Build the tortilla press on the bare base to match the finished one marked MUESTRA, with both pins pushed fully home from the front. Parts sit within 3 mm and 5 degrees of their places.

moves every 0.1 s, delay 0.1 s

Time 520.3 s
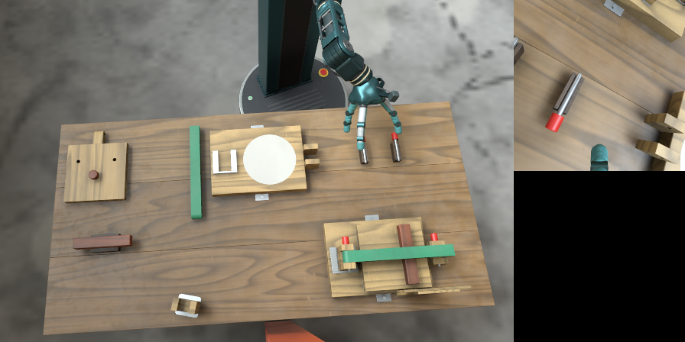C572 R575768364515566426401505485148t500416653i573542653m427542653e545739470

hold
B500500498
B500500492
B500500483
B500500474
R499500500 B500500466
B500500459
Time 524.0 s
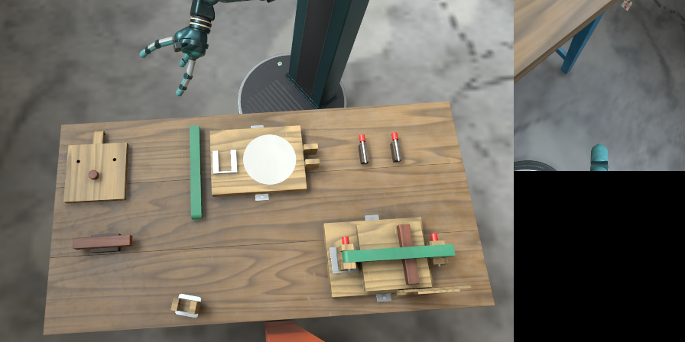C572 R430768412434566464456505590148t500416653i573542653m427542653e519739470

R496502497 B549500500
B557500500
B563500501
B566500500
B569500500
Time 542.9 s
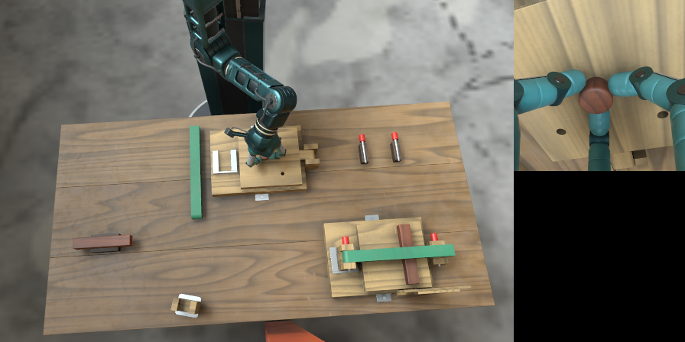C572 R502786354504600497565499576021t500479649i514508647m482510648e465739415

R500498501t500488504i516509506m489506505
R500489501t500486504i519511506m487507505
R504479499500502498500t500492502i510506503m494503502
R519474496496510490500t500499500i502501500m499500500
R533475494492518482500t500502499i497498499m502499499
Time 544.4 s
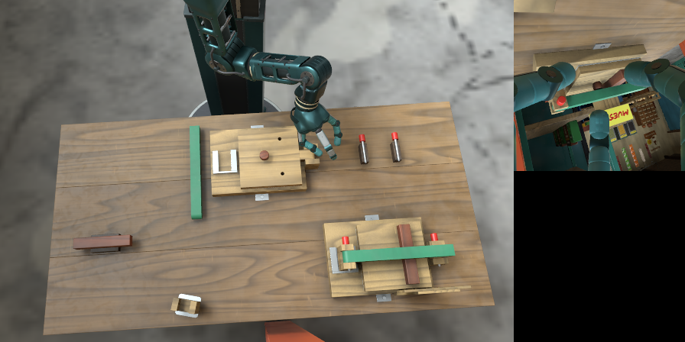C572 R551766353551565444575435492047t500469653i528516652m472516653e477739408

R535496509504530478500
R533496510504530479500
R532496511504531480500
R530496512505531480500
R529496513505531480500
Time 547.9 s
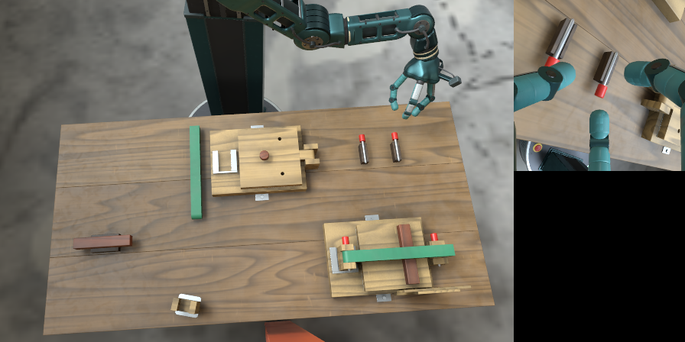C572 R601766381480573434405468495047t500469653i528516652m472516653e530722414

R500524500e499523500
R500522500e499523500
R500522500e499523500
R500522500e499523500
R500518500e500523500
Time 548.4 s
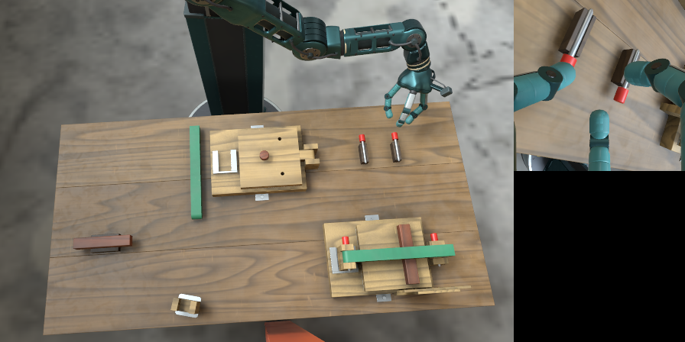C572 R601778381480573434405469495047t500469653i528516652m472516653e530731414

R500510500e500517500
Re500507500
hold
hold
hold
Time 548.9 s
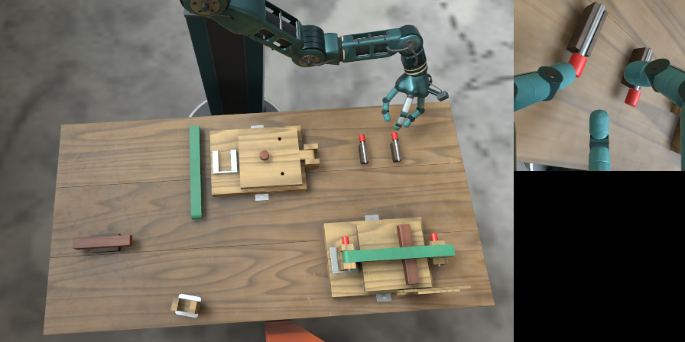C572 R601783381480573434405469495047t500469653i528516652m472516653e530738414

hold
Rt500492500i491495502m509495502
Ri488493500m512493500
Rt500494500i487492499m513492499
Ri485491495m516491495
Ri485491495m515491495
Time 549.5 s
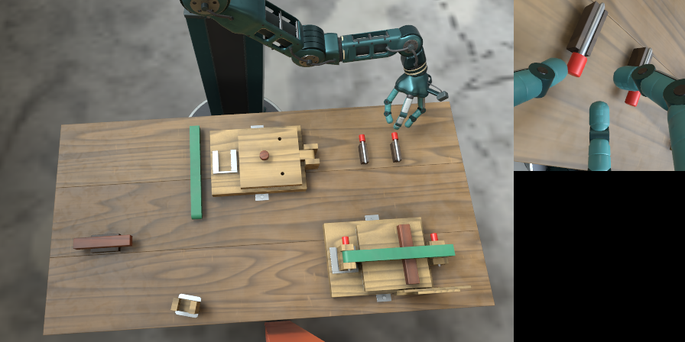C572 R601783381480573434405469495033t500461653i516509653m484509653e530738414

Ri487493495m513493495
hold
hold
hold
R498508497
R497516493500500499500
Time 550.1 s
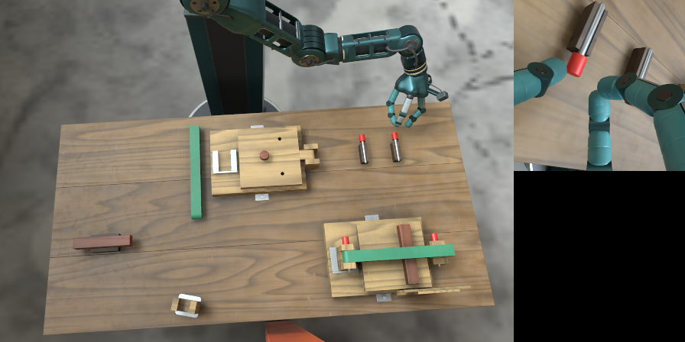C572 R601783381480573434405469495019t500461653i506504650m494504650e530738414

R496522490
R496521490
R496518492
R497513494
R499508496
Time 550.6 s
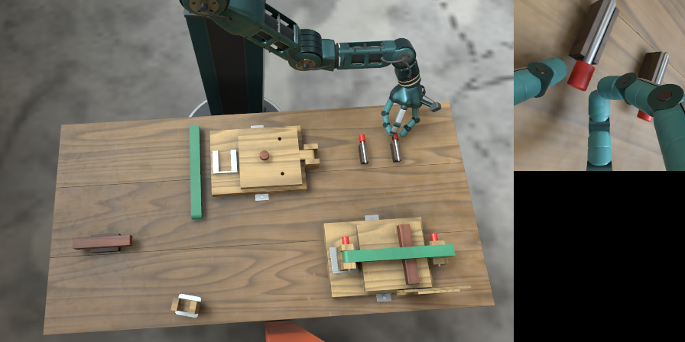C572 R599793376480573434405469495019t500461653i506504650m494504650e528740412

R501503498
R502500500
hold
hold
hold
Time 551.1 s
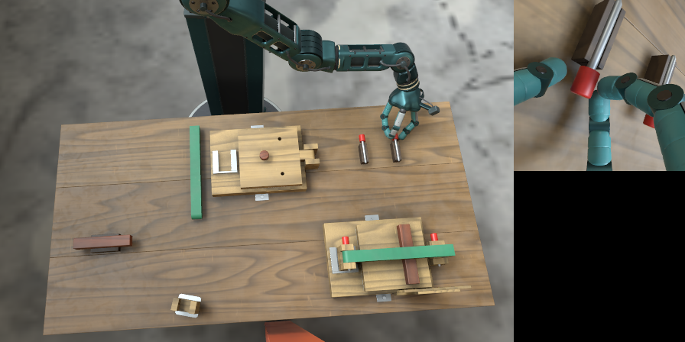C572 R600794376480573434405469495019t500461653i506504650m494504650e529740412

Rt500518501
hold
Rt500519499
Rt500522496
Rt500524494
Rt500526491m510494493
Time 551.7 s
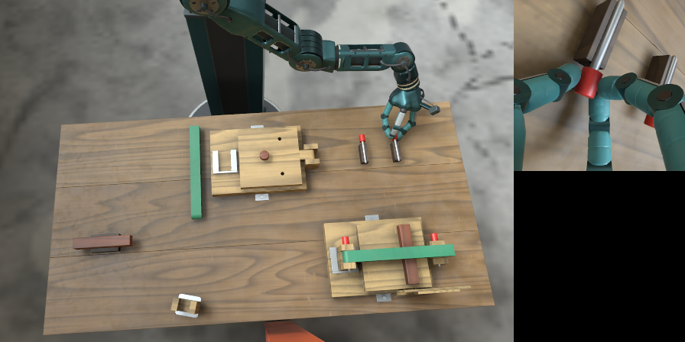C572 R600794376481573434405470494010t500475656i506504650m493504651e529740412

Rt500527490m515491489
Rt500527489i491495494m518489486
Ri490494493
Ri493496496m518490486
Ri494496497
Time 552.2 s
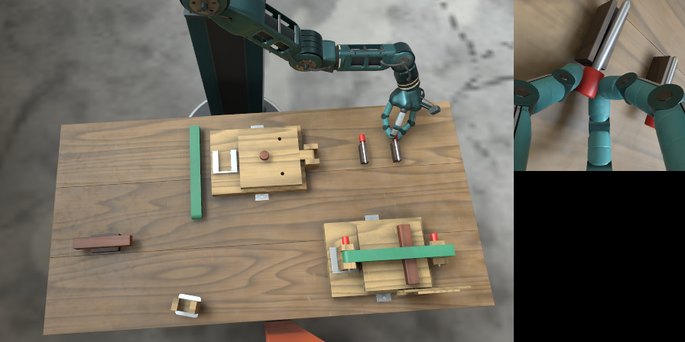C572 R600794376481573434405470494009t500476657i506504650m494503650e529740412

hold
R497498499
R497488499
R494478501
R481477510498500501500
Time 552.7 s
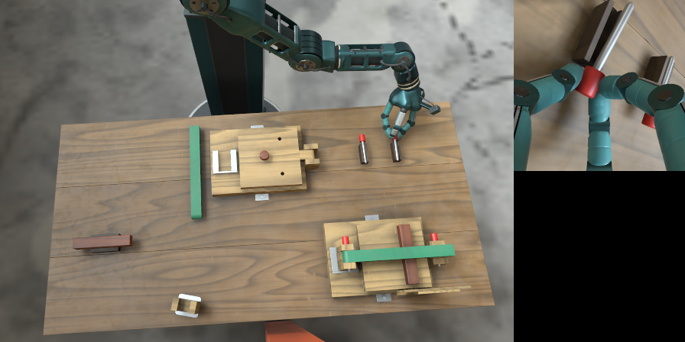C572 R600791376480573434405469494009t500476657i507504651m495503649e528741412

R464484519496499502500
R450493525495498502500
R443498527496498502500
R438503526498498502500
R437505522500498502500
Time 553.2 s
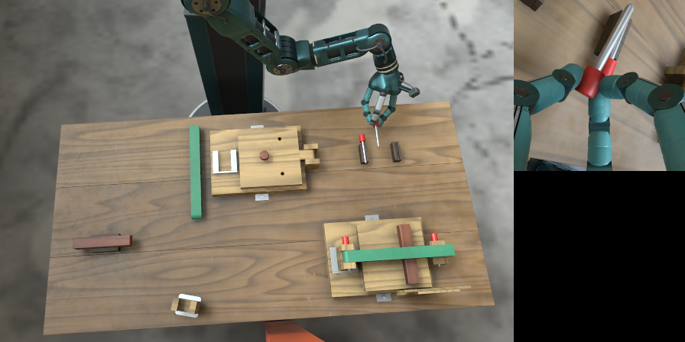C572 R581786385481569430406468493009t500476657i507504651m495503649e510753416

R435507517501499503500
R434507511502500503500
R436506503502500503500
R440506496502501503500
R453505493
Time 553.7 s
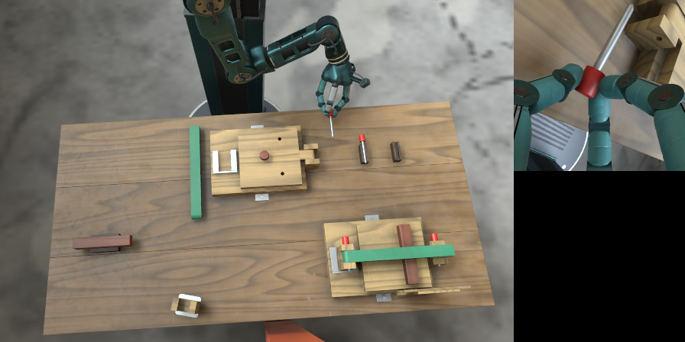C572 R544789391481570432407465489009t500476657i507504651m495503649e475763413

R468503493500502502500
R485501495
hold
R500500500
hold
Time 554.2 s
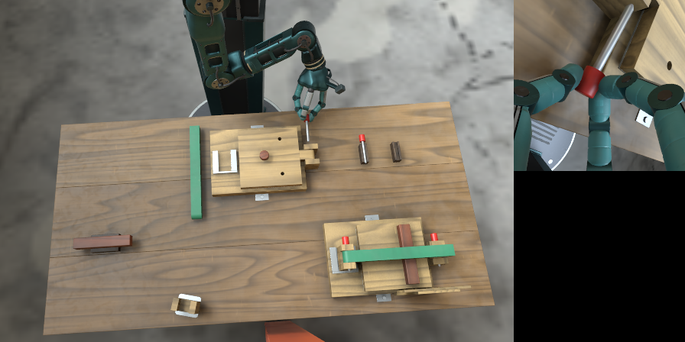C572 R532790388478570432408463491009t500476657i507504651m495503649e468764411

hold
R500500498499498500500
R501501497499497500500
R501501497500496500500
R500501497500496500500
